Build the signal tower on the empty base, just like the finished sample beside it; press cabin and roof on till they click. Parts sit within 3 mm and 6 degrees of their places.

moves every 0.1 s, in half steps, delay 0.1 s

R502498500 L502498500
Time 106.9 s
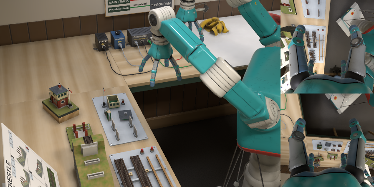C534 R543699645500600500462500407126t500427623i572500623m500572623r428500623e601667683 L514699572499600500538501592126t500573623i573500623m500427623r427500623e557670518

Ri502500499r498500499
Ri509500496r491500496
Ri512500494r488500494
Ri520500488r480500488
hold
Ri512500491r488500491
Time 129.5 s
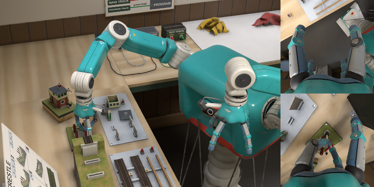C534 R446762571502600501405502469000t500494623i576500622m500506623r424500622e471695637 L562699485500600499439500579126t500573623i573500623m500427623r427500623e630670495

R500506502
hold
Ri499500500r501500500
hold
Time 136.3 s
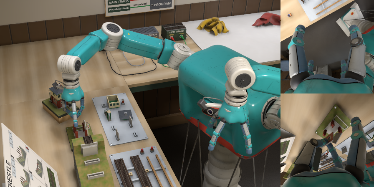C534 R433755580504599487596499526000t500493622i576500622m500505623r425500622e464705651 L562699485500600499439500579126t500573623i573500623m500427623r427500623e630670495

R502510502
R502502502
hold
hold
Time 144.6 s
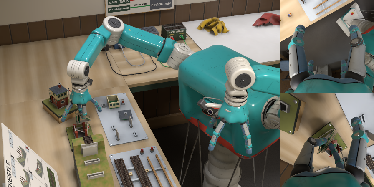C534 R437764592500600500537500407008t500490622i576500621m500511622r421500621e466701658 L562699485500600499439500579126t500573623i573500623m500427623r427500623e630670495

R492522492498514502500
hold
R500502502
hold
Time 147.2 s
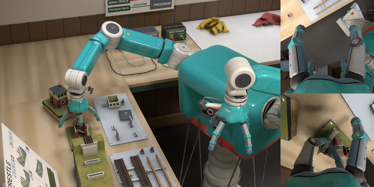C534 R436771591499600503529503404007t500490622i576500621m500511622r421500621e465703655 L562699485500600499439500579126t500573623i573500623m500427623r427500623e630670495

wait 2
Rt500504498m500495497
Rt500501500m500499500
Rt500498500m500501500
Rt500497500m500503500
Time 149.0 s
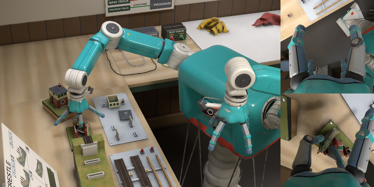C534 R436770591499600503529503404026t500480623i596500608m500519623r404500608e465703655 L562699485500600499439500579126t500573623i573500623m500427623r427500623e630670495

R504458500500506500500
R508442500500516500500e510472499
R528448493498536500500e512468499
R563470479498564500500e512470497
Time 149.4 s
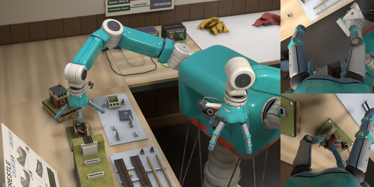C534 R437761591499600503521503402026t500480623i596500609m500519623r404500608e467698656 L562699485500600499439500579126t500573623i573500623m500427623r427500623e630670495

R585490472498582500500e512474495
R587494471498590502500e514472491
R581496476498592502500e515470487
R579496474498592500500e515470483
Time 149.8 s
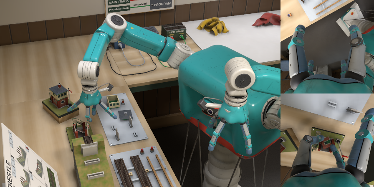C534 R454759585500600502462501408026t500480623i596500609m500519623r404500608e470692654 L562699485500600500439500579126t500573623i573500623m500427623r427500623e630670495

R577498474498590500500e517470481
R575498476498580500500
R565506481498568502500
R551520485500556502500
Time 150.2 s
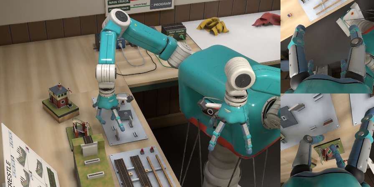C534 R470759580500600500415500447026t500480623i596500609m500519623r404500608e473686649 L562699485500600499439500579126t500573623i573500623m500427623r427500623e630670495

R532528490500538500500
R514528495498518500500
R504522500498506500500
R500508502500502500500
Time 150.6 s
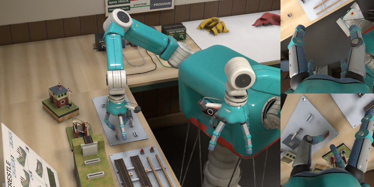C534 R476765578500600500405500469026t500480623i596500609m500519623r404500608e473687646 L562699485500600499439500579126t500573623i573500623m500427623r427500623e630670495

hold
hold
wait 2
R502508502t500505500m500496500
R502520502e500502494
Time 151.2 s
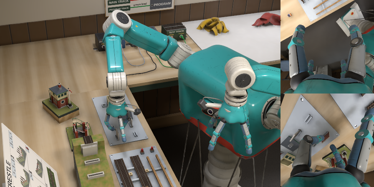C534 R476766578500600500405500469026t500481623i596500609m500519623r404500608e473687646 L562699485500600499439500579126t500573623i573500623m500427623r427500623e630670495

R500522502t500505500m500496500
R500516500500502500500t500505500m500495500
Rt500505500
R502502502t500505500m500495500
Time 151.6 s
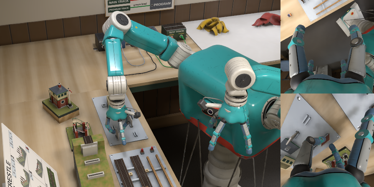C534 R476771578500600500405500470014t500487623i596500609m500515623r404500608e473688645 L562699485500600499439500579126t500573623i573500623m500427623r427500623e630670495

R502498502t500505500m500495500
Rt500505500m500495500
Rt500505500m500495500
Rt500505500m500495500
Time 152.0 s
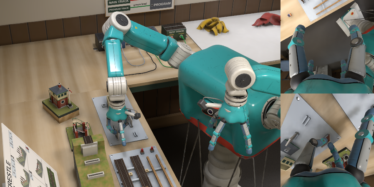C534 R476771578500600500405500470003t500493623i596500609m500509623r404500608e473688645 L562699485500600499439500579126t500573623i573500623m500427623r427500623e630670495

Rt500502500
Rt500504497m500493496
Rt500508494i497500503m500487491r503500503
Rt500512492i494500505m500483488r506500505
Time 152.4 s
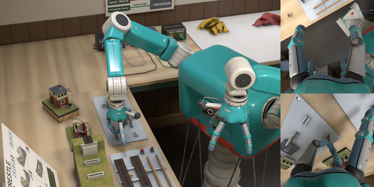C534 R476771578500600500405500470000t500495624i596500609m500507624r404500609e473688645 L562699485500600499439500579126t500573623i573500623m500427623r427500623e630670495

R502496500i494500505m500485490r507500505
R502486500i494500504r506500505
R498472502500496500500i495500504r505500504
R488458505500480500500i494500504r506500504
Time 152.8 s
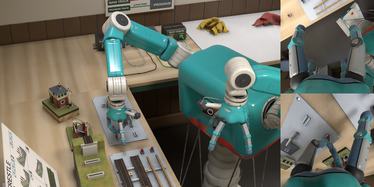C534 R476769578500600500405500470000t500495623i589500614m500507623r410500614e473687645 L562699485500600499439500579126t500573623i573500623m500427623r427500623e630670495

R474450507500460500500i494500504r505500503
R455456512500438500500
R439468517500422500500i495500503r504500502e489514525
R433478518500414500500i496500502r505500503e487520523
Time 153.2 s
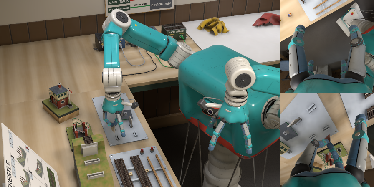C534 R468760580500600500421500438000t500495623i583500618m500507623r416500618e472689651 L562699485500600499439500579126t500573623i573500623m500427623r427500623e630670495

R437480517500410500500e487522517
R437484517502410500500i497500501r505500502e487524513
R435484517500414500500i497500501r503500501e488522509
R439484517500420500500i497500502r502500501e490520507
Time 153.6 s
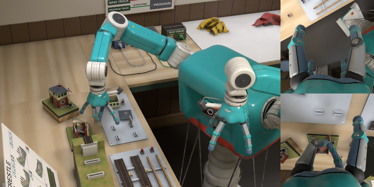C534 R456757583500600500468500405000t500495623i579500620m500507623r421500620e469692654 L562699485500600499439500579126t500573623i573500623m500427623r427500623e630670495

R443484517500430500500i497500501r502500501e492516502
R447488515500442500500
R453494514500456500500
R466504510500474502500
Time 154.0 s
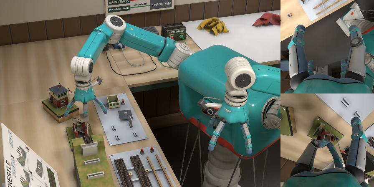C534 R441754587500600500523500403000t500495623i575500622m500507623r424500622e467697654 L562699485500600499439500579126t500573623i573500623m500427623r427500623e630670495

R482510505500490502500
hold
R500500500
hold
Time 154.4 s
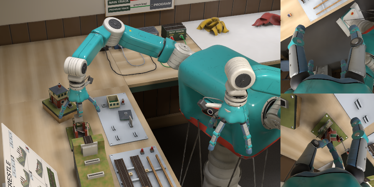C534 R437756587500600500530500405000t500495623i575500622m500507623r424500622e467698654 L562699485500600499439500579126t500573623i573500623m500427623r427500623e630670495

R502498502
R502498502
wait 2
R502498502
R502502502
R502504502
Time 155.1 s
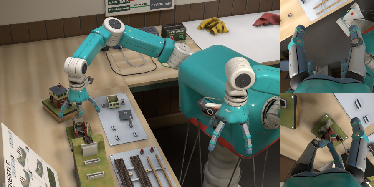C534 R438757588500600500530500405000t500495623i575500622m500507623r424500622e466699654 L562699485500600499439500579126t500573623i573500623m500427623r427500623e630670495

R500504502
R500504502
R502504502
R502504500
